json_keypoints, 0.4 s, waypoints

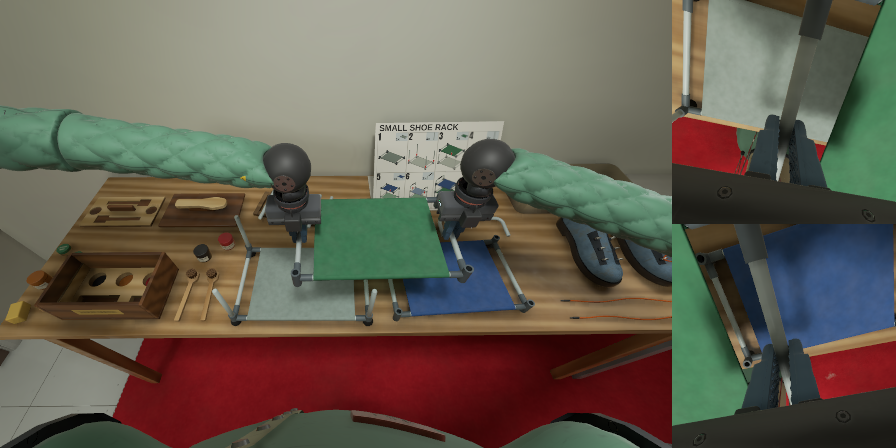R 551 -275 1015, 0 0 -100, 2 -100 0, 11. L 543 85 1015, 1 -1 -100, 2 -100 1, 11. Base. Head 0 50. Camera 136 -2 1559, 63 0 -77, 0 -100 0
{"right": {"points": [550.8, -275.2, 1135.3, 550.5, -259.4, 1015.4, 551.1, -290.4, 1015.3]}, "left": {"points": [541.6, 86.3, 1134.6, 542.9, 69.6, 1014.7, 542.3, 100.6, 1014.4]}, "base": [0.0, 0.0, 0.000], "head": [0.000, 0.879]}

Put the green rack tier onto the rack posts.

{"right": {"points": [539.7, -119.4, 1132.3, 539.1, -109.4, 1012.3, 539.0, -129.4, 1012.3]}, "left": {"points": [539.5, 244.4, 1129.5, 539.9, 233.5, 1009.5, 539.8, 254.5, 1009.4]}, "base": [0.0, 0.1, 0.000], "head": [-0.002, 0.879]}
